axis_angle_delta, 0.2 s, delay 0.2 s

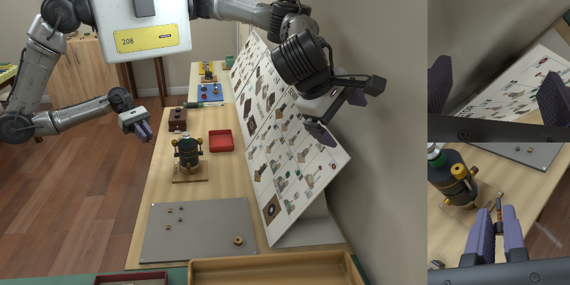R 226 -82 935, 83 29 -47, 33 -94 -1, 13. L 702 253 1131, 11 60 -79, 21 -79 -57, 94. Base. Camera 1088 -167 1415, -79 30 -53, 38 92 -5

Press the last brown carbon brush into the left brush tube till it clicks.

right position: -0.7 9.8 0.0; rotation: 0.00 0.01 -1.00 27.0; gripper: 0.0
left position: 0.0 0.0 0.0; rotation: 0.98 0.18 -0.12 0.1
base: 0.0 0.0 0.0
